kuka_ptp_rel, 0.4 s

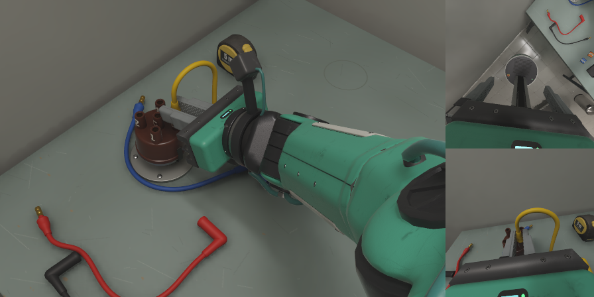R joints 70 29 -125 48 -137 -40 -137, 779 -211 955, 53 77 -34, 83 -56 1, 14. L joints 163 12 -137 136 -30 44 -117, 337 86 1323, 0 0 -100, 0 -100 0, 110. Torso joints 856. Camera 324 -331 1458, 62 8 -78, 13 -99 1

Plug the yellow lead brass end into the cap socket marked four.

R: PTP_REL {A1 1.00, A2 1.13, A3 0.12, A4 2.24, A5 -0.03, A6 0.93, A7 -0.43}
R: GRIP(0.0)
L: PTP_REL {A1 0.26, A2 0.01, A3 0.15, A4 0.29, A5 0.07, A6 -0.12, A7 0.18}
